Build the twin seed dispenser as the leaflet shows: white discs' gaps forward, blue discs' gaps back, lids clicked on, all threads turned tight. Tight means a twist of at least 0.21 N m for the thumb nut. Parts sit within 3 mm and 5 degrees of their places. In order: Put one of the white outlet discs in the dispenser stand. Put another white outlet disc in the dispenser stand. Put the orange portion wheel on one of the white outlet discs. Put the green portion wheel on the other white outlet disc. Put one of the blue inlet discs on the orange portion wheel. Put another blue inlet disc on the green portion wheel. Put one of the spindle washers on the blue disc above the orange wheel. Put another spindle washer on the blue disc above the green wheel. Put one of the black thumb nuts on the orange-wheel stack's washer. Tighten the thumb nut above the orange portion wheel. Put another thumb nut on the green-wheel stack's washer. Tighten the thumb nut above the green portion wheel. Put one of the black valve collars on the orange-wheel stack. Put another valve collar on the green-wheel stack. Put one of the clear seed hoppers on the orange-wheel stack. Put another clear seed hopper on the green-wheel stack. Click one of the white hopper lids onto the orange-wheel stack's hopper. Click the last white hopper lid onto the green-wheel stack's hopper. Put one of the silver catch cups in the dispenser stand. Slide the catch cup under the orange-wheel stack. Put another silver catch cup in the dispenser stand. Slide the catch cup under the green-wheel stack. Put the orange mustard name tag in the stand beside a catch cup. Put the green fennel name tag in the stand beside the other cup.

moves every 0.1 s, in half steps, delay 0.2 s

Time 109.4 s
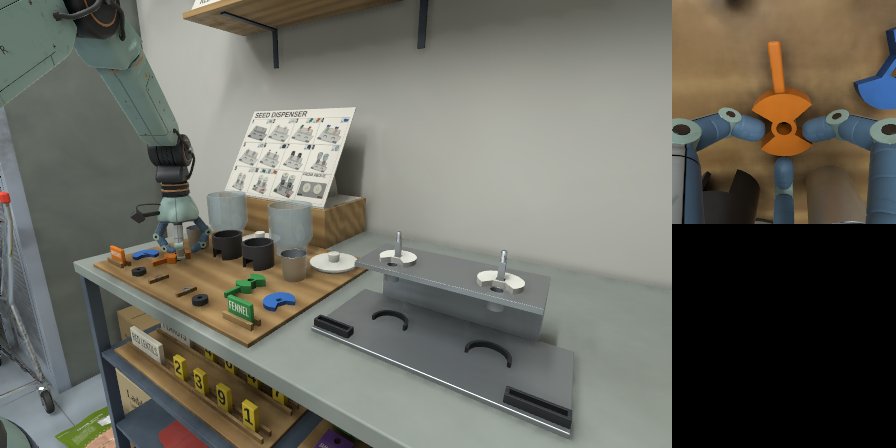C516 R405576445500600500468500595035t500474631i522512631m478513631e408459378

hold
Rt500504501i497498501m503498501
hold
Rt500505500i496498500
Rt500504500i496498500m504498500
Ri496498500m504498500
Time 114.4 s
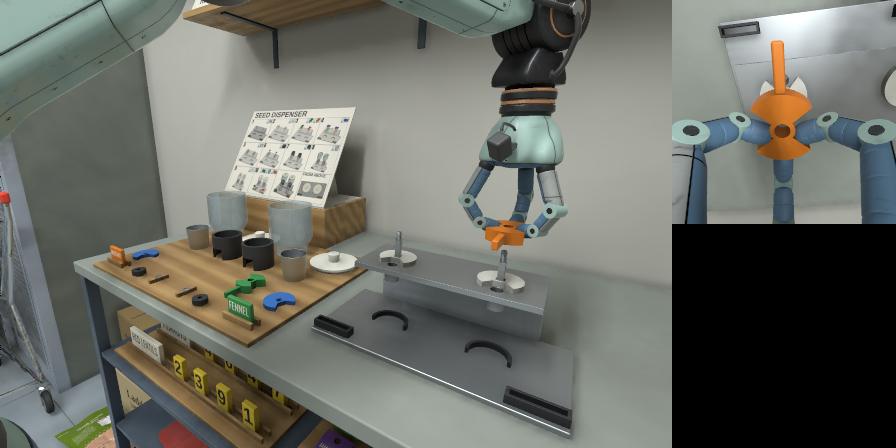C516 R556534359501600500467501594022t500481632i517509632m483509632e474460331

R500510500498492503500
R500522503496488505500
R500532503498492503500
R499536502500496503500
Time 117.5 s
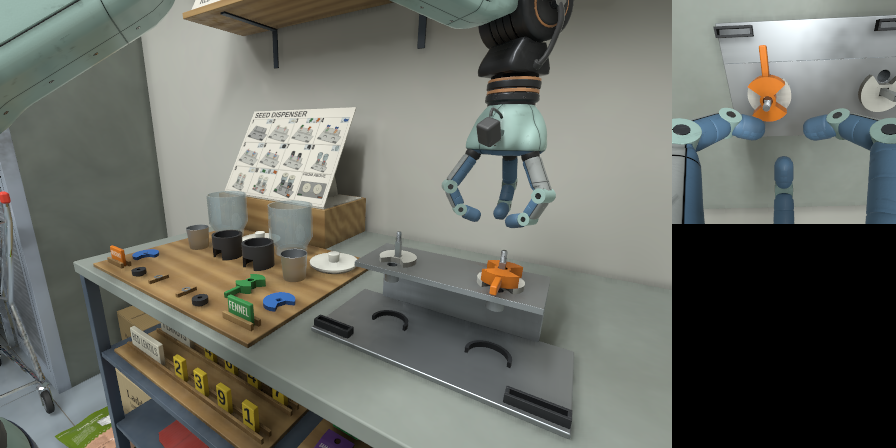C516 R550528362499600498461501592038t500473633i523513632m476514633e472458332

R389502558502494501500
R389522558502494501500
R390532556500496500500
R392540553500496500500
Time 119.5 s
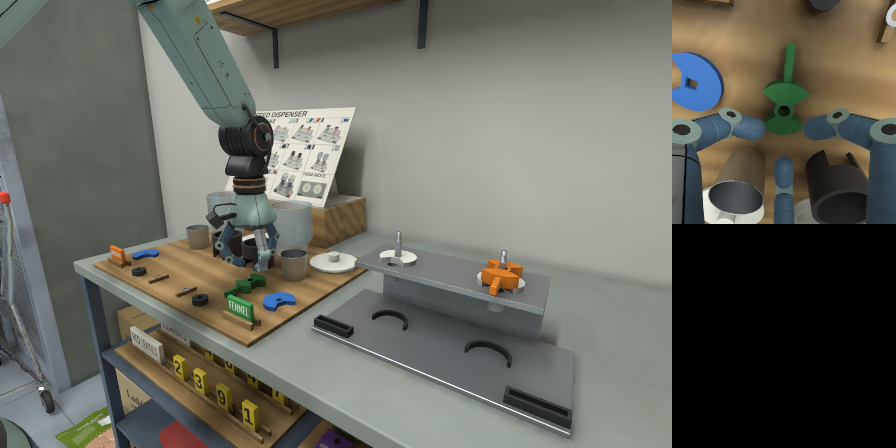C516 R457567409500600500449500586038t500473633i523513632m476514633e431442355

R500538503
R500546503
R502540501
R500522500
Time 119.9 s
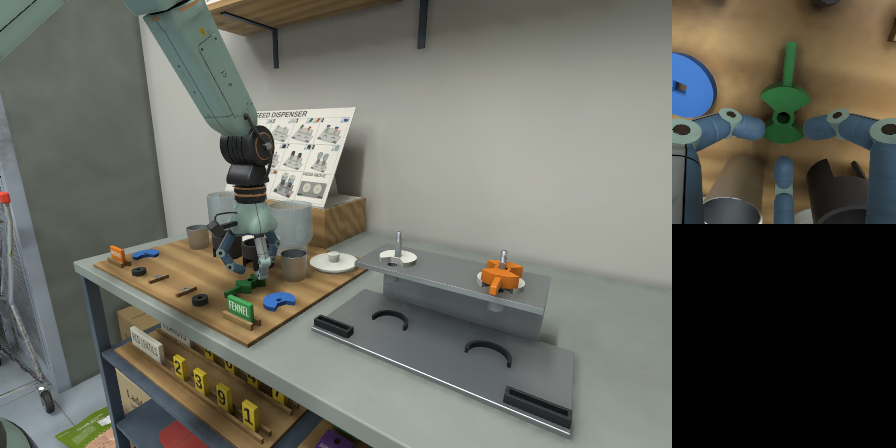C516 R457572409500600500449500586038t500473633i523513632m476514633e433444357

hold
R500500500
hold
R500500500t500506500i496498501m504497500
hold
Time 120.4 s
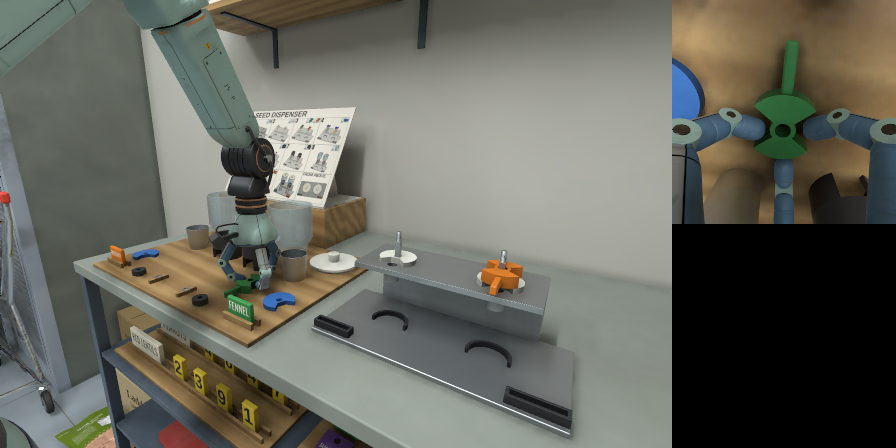C516 R457576409500600500449500586038t500473633i523513632m476514633e434447360

Rt500506500i496498500m505498500
Ri495497500m505498500
Rt500503500i495497500m505498500
Ri495497500m504497500
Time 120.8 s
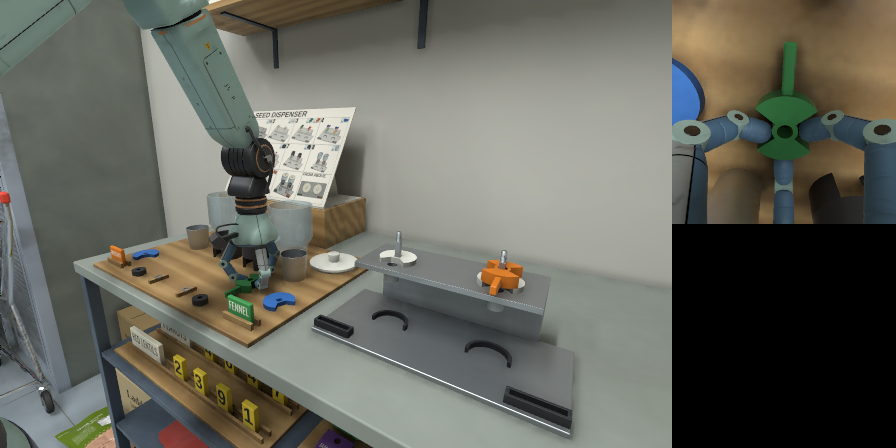C516 R457576409500600500449500586028t500480633i520511633m481511633e434447360

Rt500499499i499499499m501499499
Rt500501498i496498497m504497497
Rt500505496i492496494m508496494
Rt500506496i491496494m509495494
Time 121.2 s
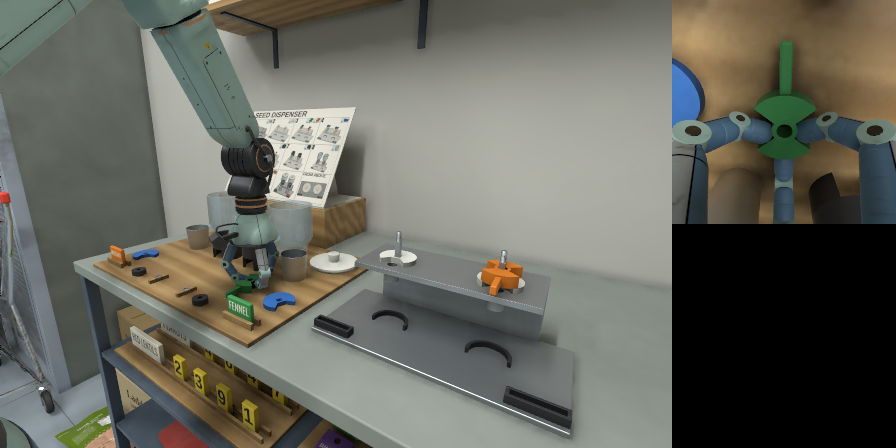C516 R457576409500600500449500586024t500480633i517509633m483510633e434447360

hold
hold
R500494500
R501468498
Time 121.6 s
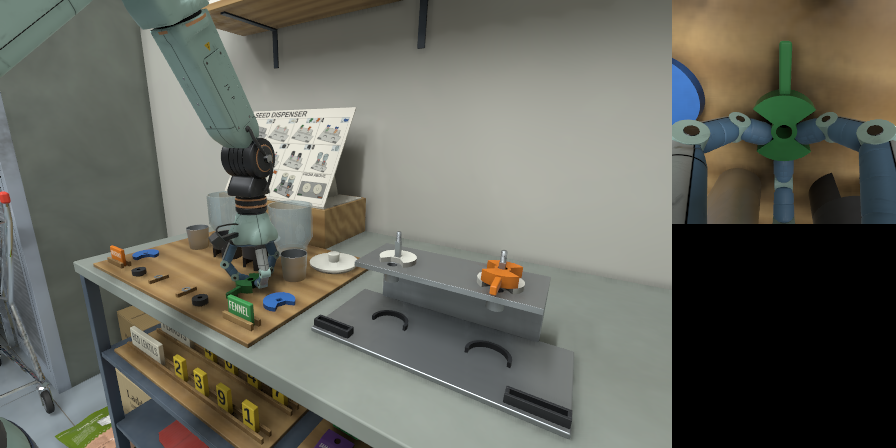C516 R457576409500600500449500586022t500481632i516509632m483509632e434447360

R504438498
R519408492
R537392486
R561396474
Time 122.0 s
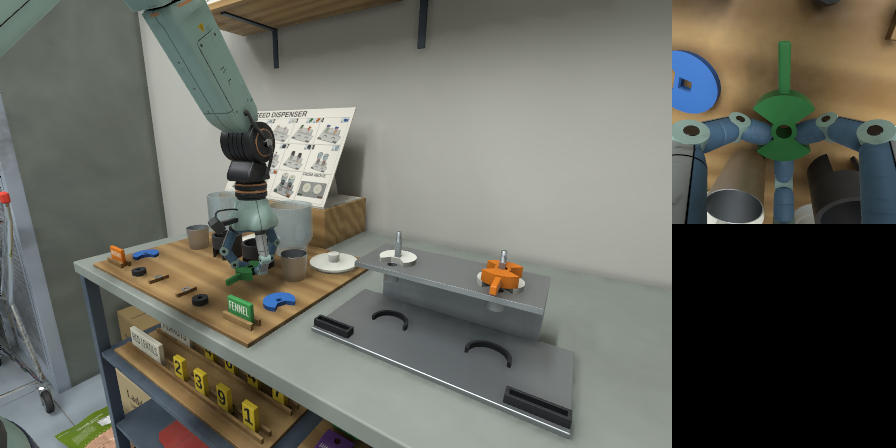C516 R458567409500600500449500586022t500481632i516509632m483509632e432443356

R580410466
R595428460
R606438456
R610450454
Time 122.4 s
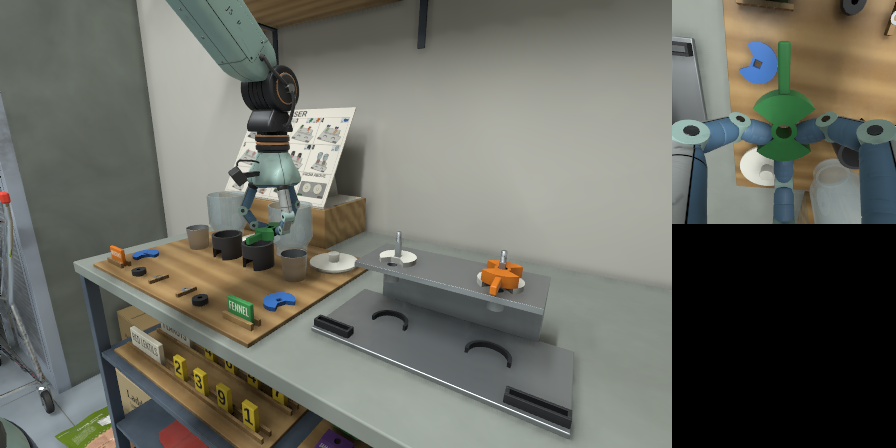C516 R472546403500600500449500586022t500481632i516509632m483509632e431435344

R611458452
R614466452
R617472452
R614484452500500497500
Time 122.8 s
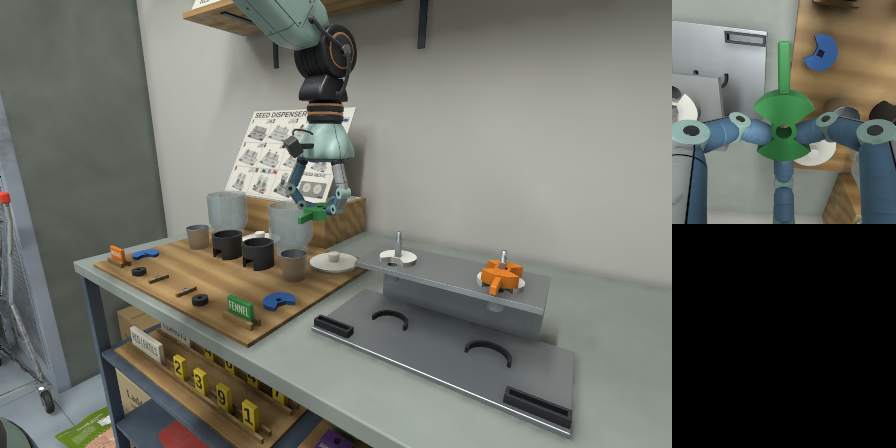C516 R496535393499600500448499586022t500481632i516509632m483509632e438436339

R607496454
R578508465
R546514480
R521512493
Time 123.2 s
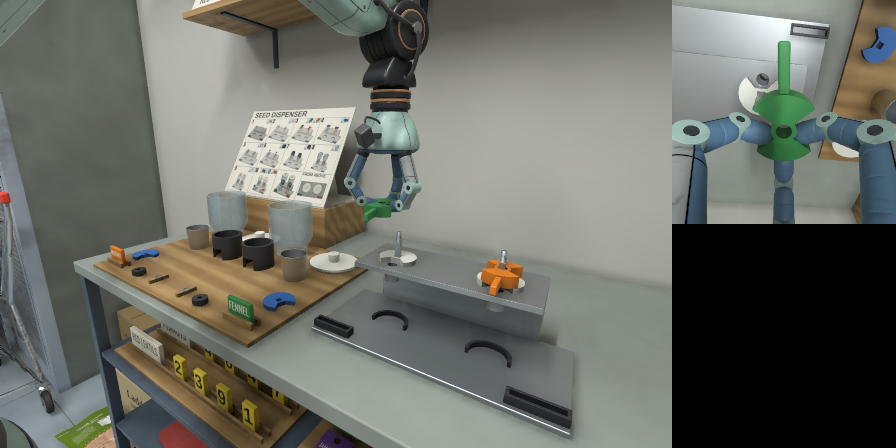C516 R520532382500600500448500586022t500481632i516509632m483509632e450441338

R507506498
R503502500
hold
hold
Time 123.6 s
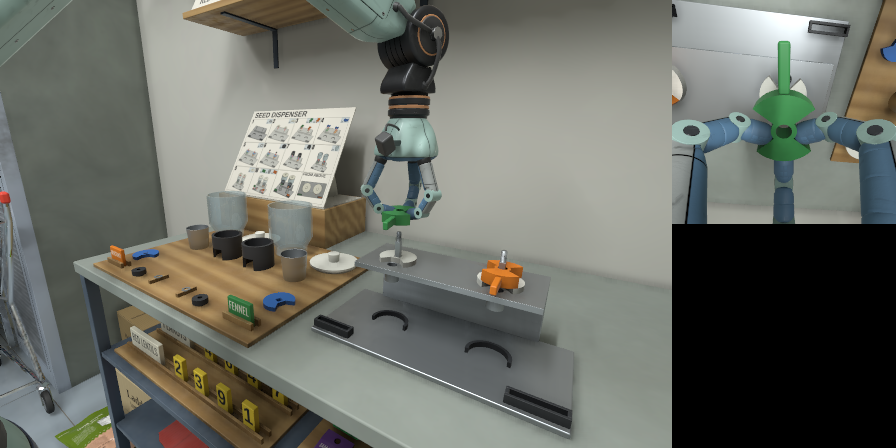C516 R524534381500600500448500586022t500481632i516509632m483509632e454444338

hold
R501504498496508502500
R502510497493516505500
R502514497495514506500
R501518498498508503500
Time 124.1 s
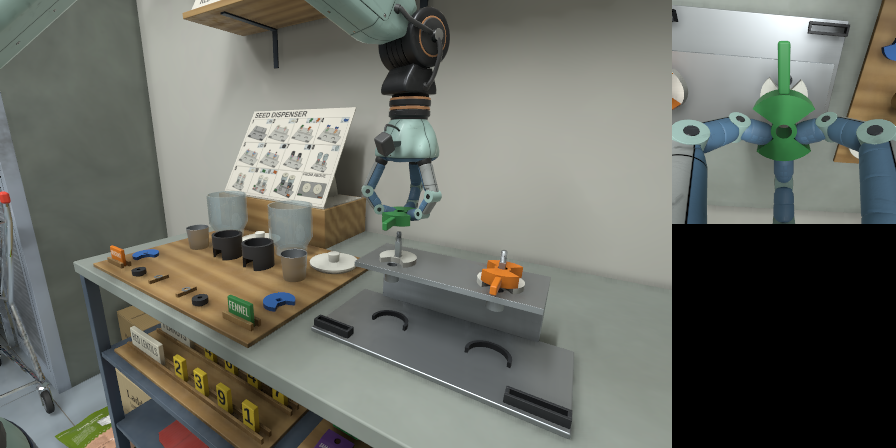C516 R525535381500600498452501588022t500481632i516509632m483509632e455445339

R500522500499504502500
R500528500
R500536500
R500538500
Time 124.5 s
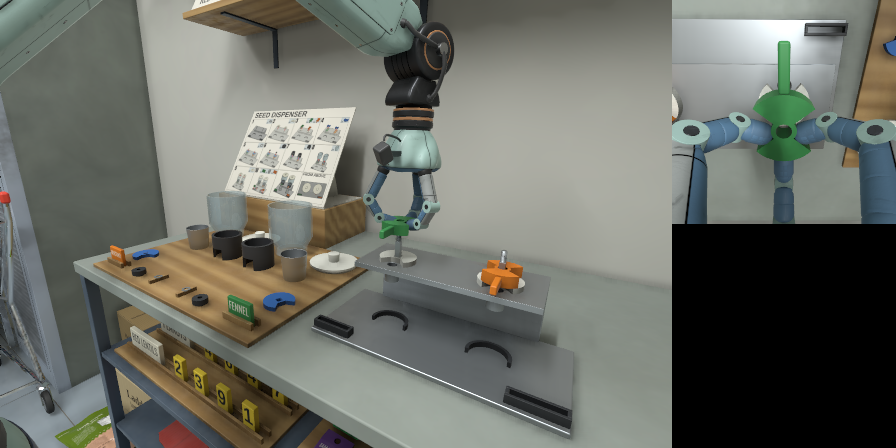C516 R525539380497600496457502590022t500481632i516509632m483509632e457447340

R500536500
R500532500
R500520500
hold
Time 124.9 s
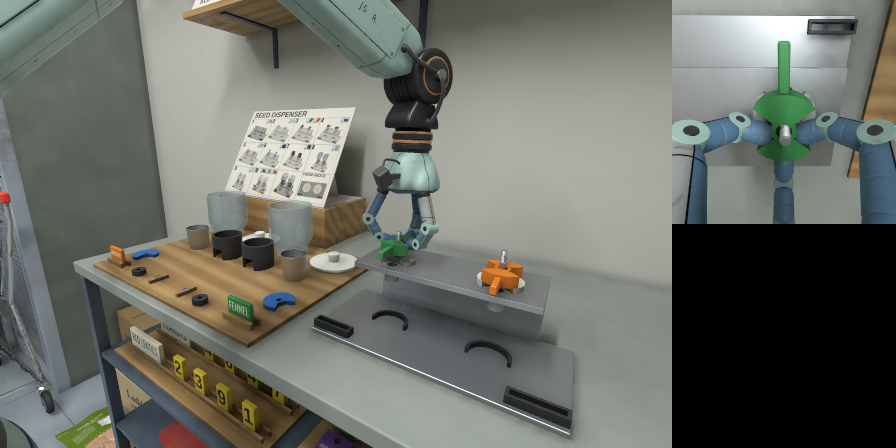C516 R525547380497600496457502590022t500481632i516509632m483509632e459450341

hold
Rt500505498i491496494m507495496
Rt500504499i493497496m506496497
Rt500501499i498499499m502499499
Rt500499499i501501500m499501500
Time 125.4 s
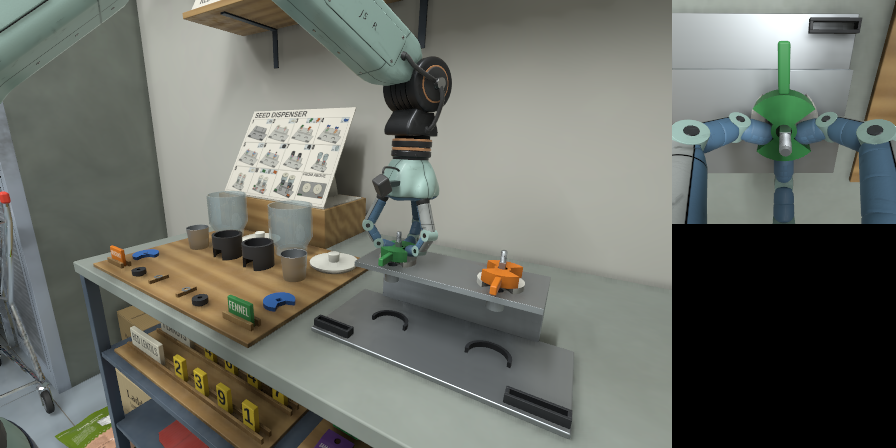C516 R525549380497600496457502590022t500481632i516508632m483509632e460451342

Rt500497499i503502500m497502500
Rt500495500i505503500m496503500
Rt500489501i511507500m490506500
Ri509506500m492505500
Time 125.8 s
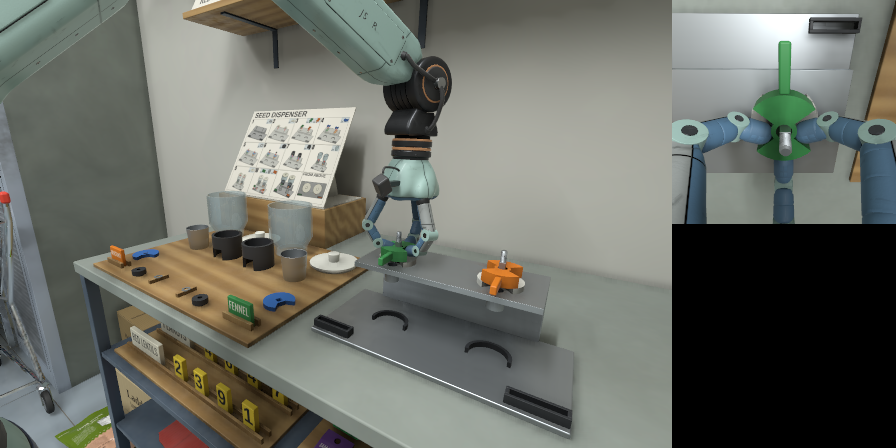C516 R525549380497600496457502590025t500479632i518509632m482510632e460451342

Ri506504500
hold
hold
R500494500
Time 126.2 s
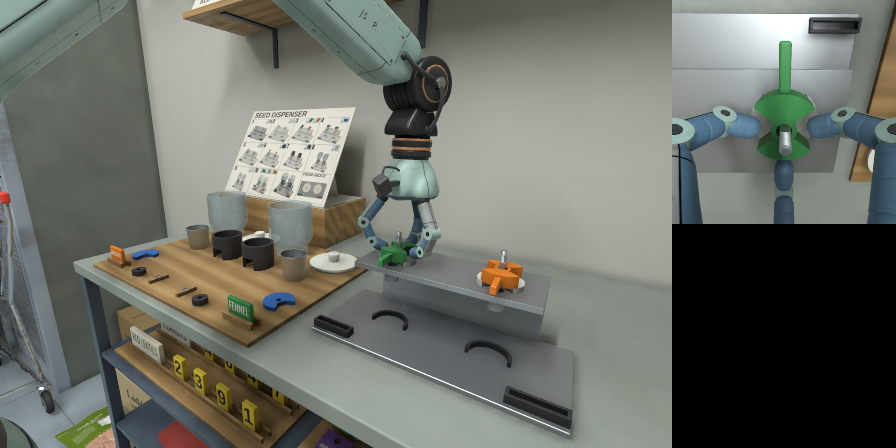C516 R525549380497600496457502590046t500469633i527515632m473515632e460451342

R500468500
R497442500
R489430504500504500500
R477432513500510500500
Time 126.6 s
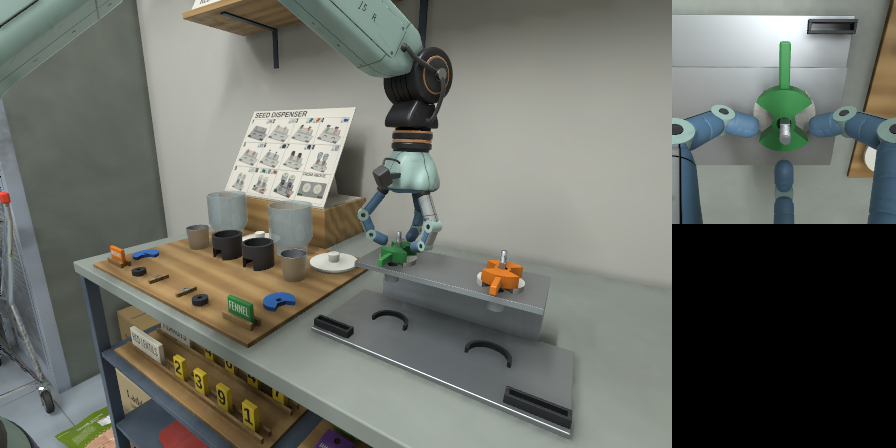C516 R525544380497600497457502590047t500468633i528516632m473516632e459450341

R448460528498522499500
R418488540498534499500
R398510549500540497500
R392522553500542497500
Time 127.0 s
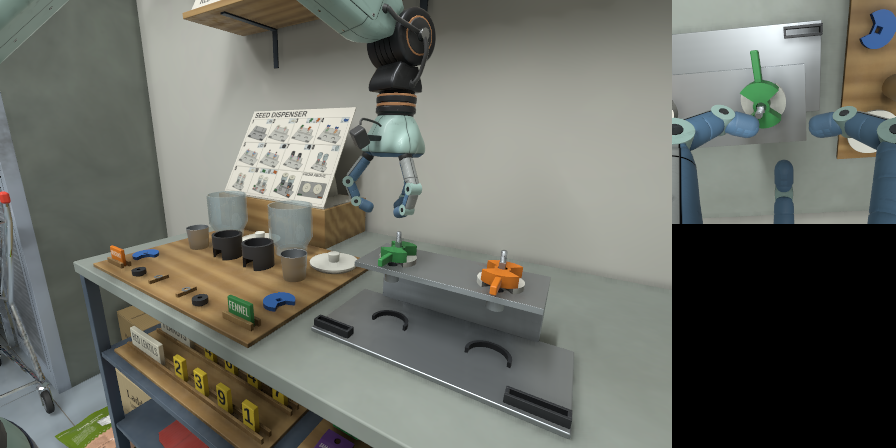C516 R517533384497600496468503595047t500468633i528516632m473516632e452444340

R388528555501544498500
R390528553500546500500
R390528553500546500500
R388528555501546498500
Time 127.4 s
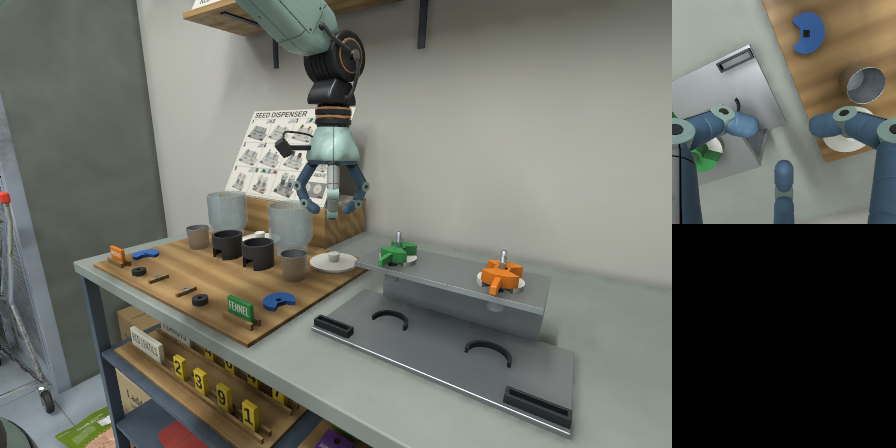C516 R493538396498600497500503600047t500468633i528516632m473516632e441438342

R391526555501544498500
R390526556500544500500
R391528555500546500500
R390528553501546498500
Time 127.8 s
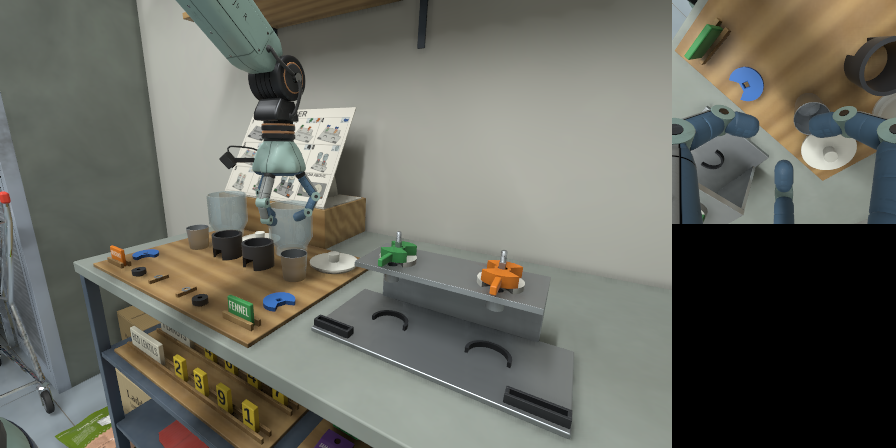C516 R468544407499600498534503594047t500468633i528516632m473516632e432436345

R387528554501546498500
R388528555503546500500
R391528555503546500500
R388528555502546501500
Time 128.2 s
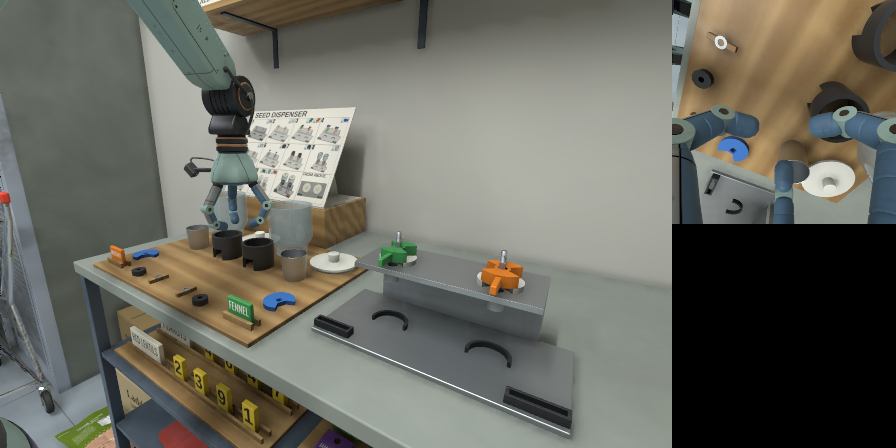C516 R444550419500600498563502577047t500468633i528516632m473516632e424437352

R390528556502544501500
R391528555501544498500
R390528553501546498500
R391528555503546500500
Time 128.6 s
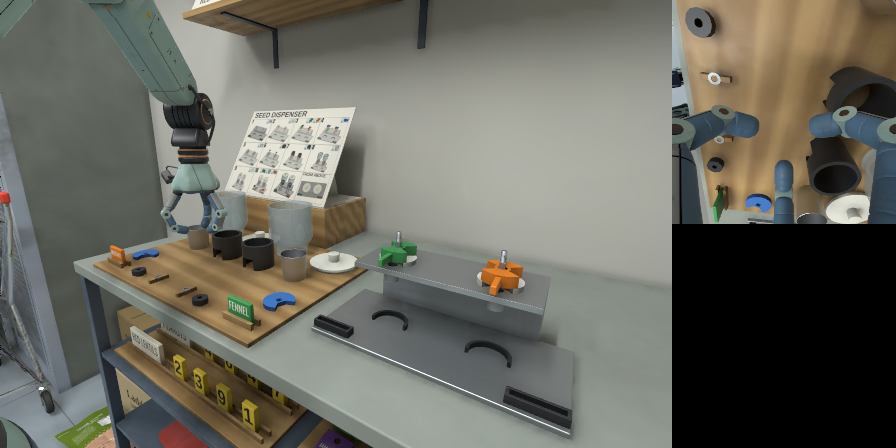C516 R420556431499600499586501552047t500468633i528516632m473516632e416442361

R388528555503546500500
R392528553503544500500
R397528551502542501500
R405528547502540501500
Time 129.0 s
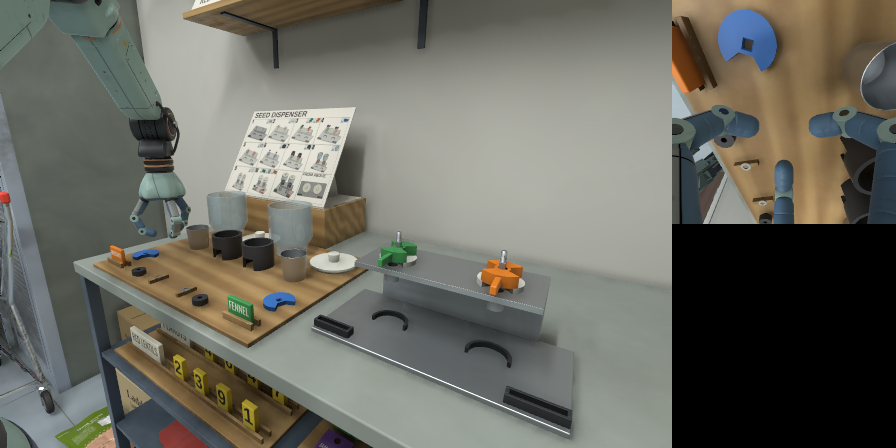C516 R396562442501600499598500520047t500468633i528516632m473516632e406450371

R435526531503528500500
R470524515503512500500
R491514505502504501500
R499504502
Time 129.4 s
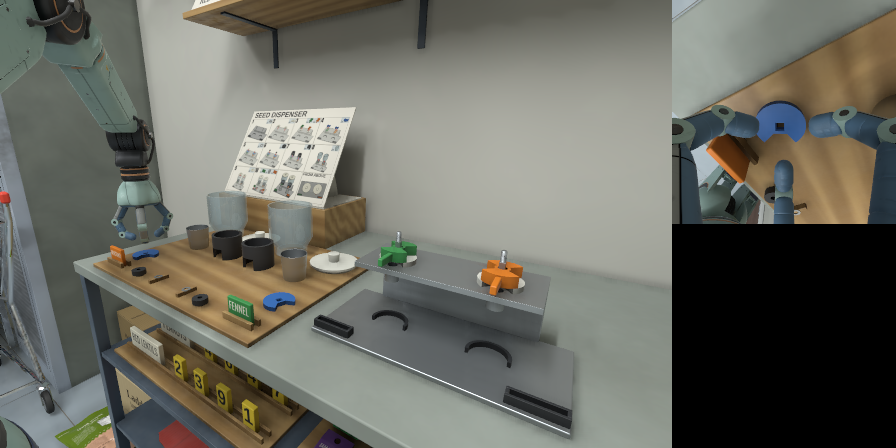C516 R379568451501600500600499496047t500468633i528516632m473516632e396460378

hold
hold
R501516498
R502532494
R501538496
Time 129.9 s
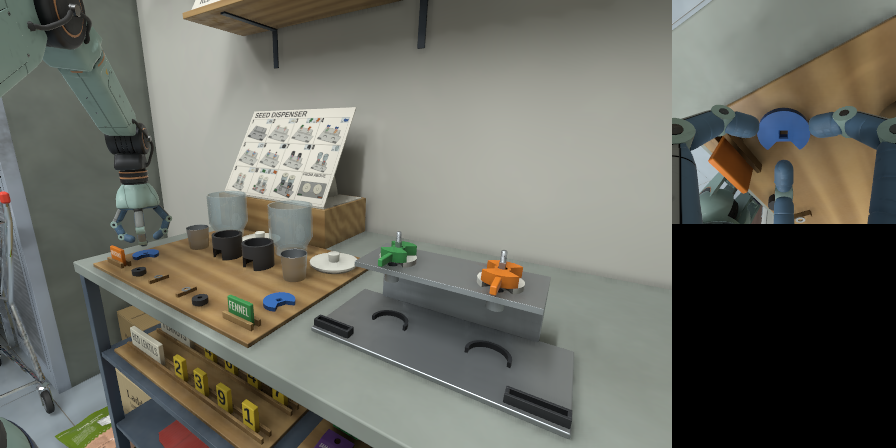C516 R378569451500600500600500495047t500468633i528516632m473516632e395461379

R500534497
R500520500
hold
R500500500
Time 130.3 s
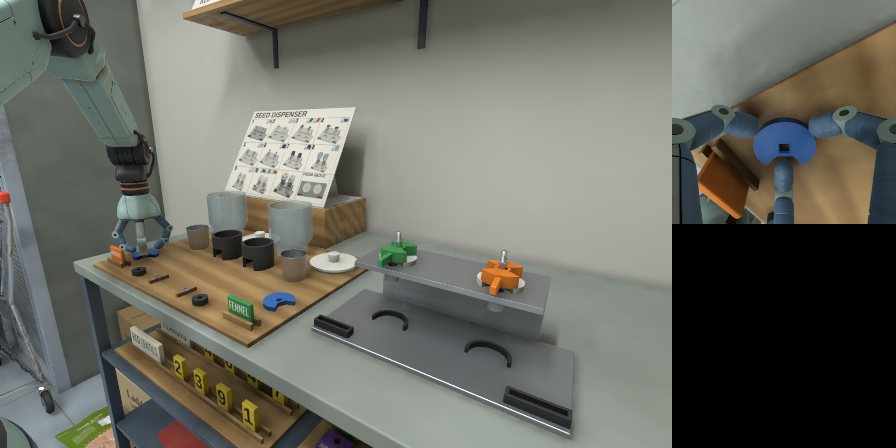C516 R378576450500600500600500495047t500468633i528516632m473516632e395464381

hold
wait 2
Rt500504500i496498500m504498500
hold
Ri496498500
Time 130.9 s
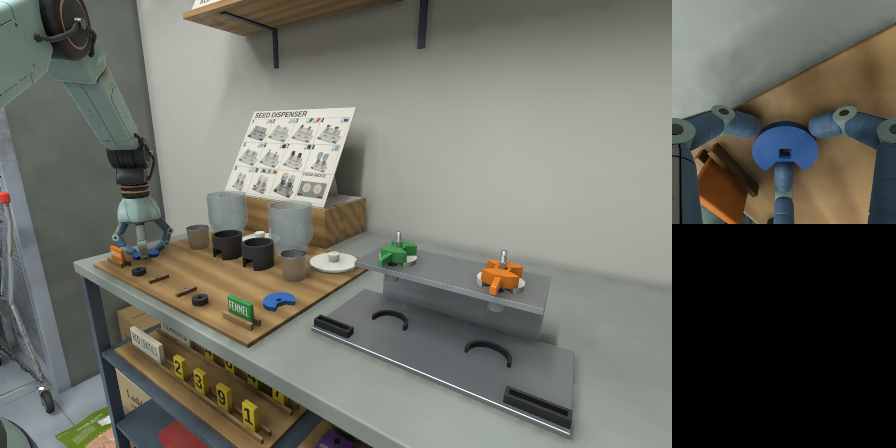C516 R378577450500600500600500495047t500468633i528516632m473516632e395465382

Rt500506500i496498500m504498500
Ri500501500m499500500
Rt500501499i498499499m502499499
Rt500503498i494496497m506496497
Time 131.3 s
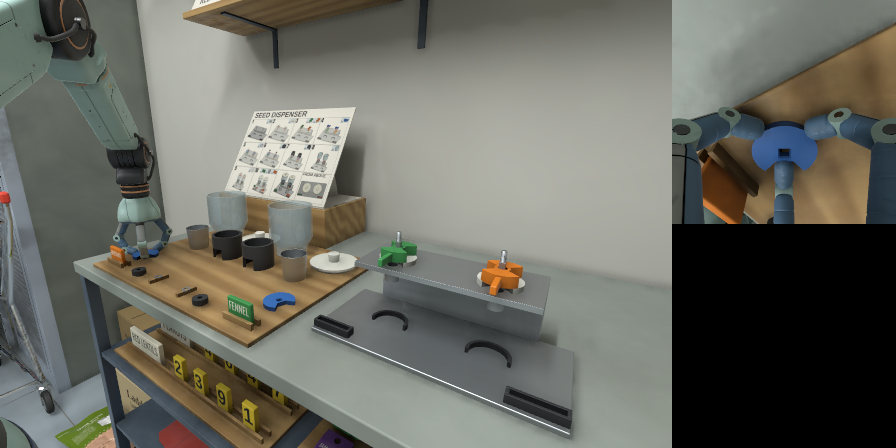C516 R378577450500600500600500495039t500473633i524514633m476514633e395465382

Rt500505497i490494495m510494495
Rt500506497m510494495
hold
R507486498500498500500
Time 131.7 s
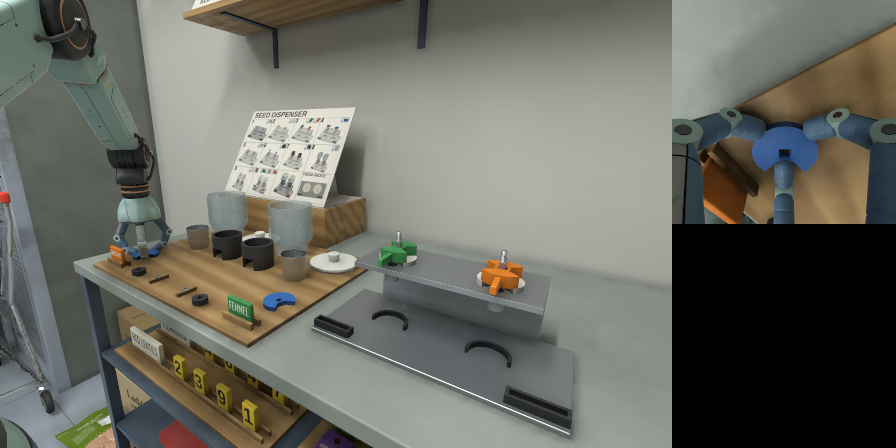C516 R378577450500600500600500495038t500474633i524513632m476514632e395465382

R517464491500494500500m509495496
R541450476500486500500
R573450458500474500500
R599454445500466500500
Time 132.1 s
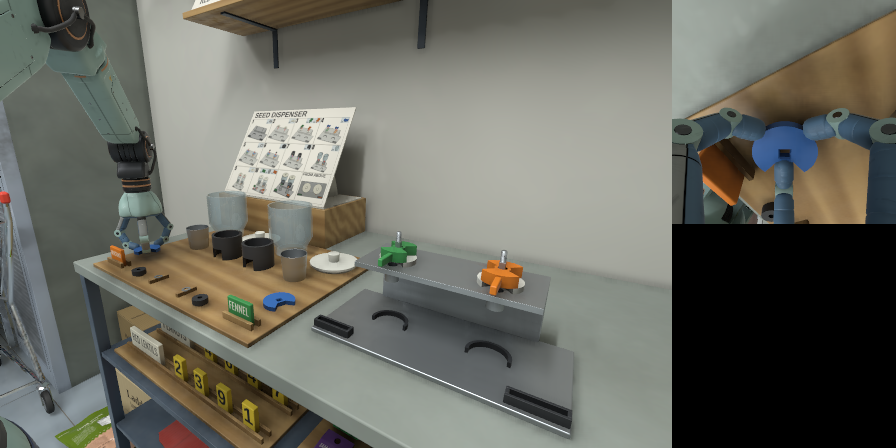C516 R381572449500600500600500499038t500474633i524513632m477514632e396462380

R607460439497464500500
R609462438497464500500
R609464438498462499500
R608464440498462499500
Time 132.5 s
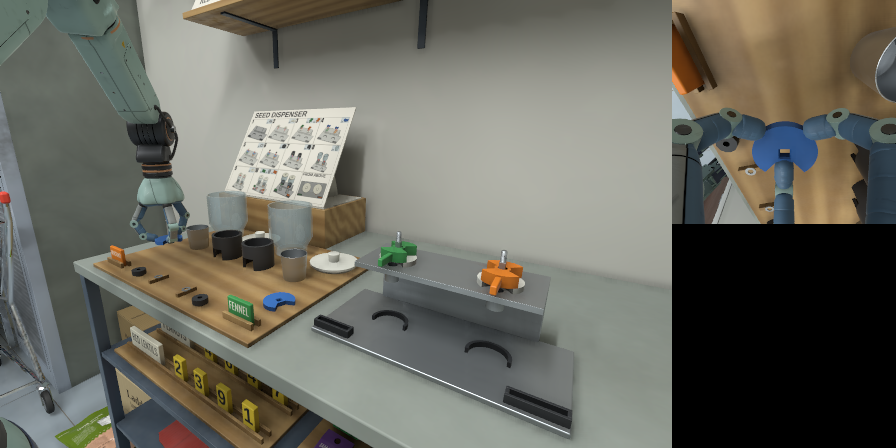C516 R402563437500600500597500523038t500474633i524513632m477514632e406449370

R608464440498464499500
R609464438498464499500
R609464438498462499500
R609464438498462499500
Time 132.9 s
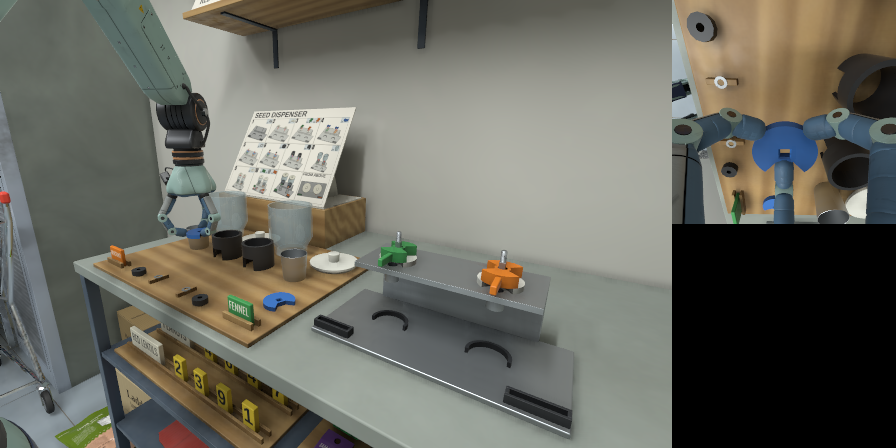C516 R426555424500600501587500549038t500474633i524513632m477514632e416440358

R611464440500462500500
R608464440498464499500
R608466440498464499500
R611466440498462499500
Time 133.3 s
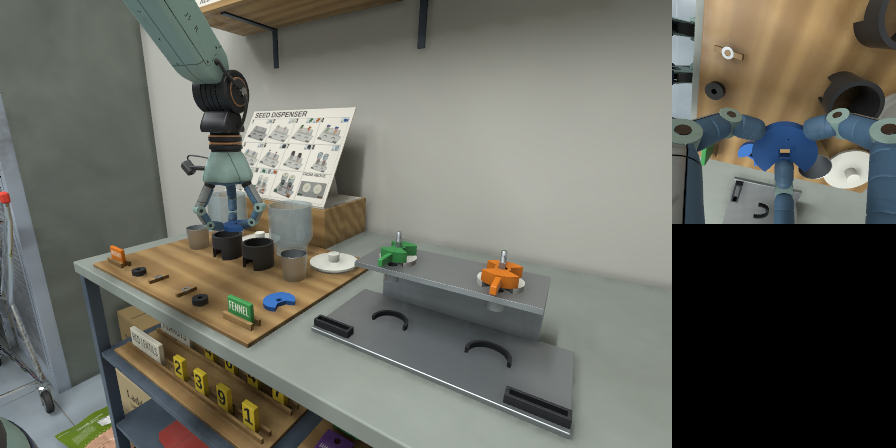C516 R449547411500600502570499571038t500474633i524513632m477514632e423434346

R609466438498462499500
R612468438498462499500
R611472439498464499500t500506496i490497495
R611476439498462499500
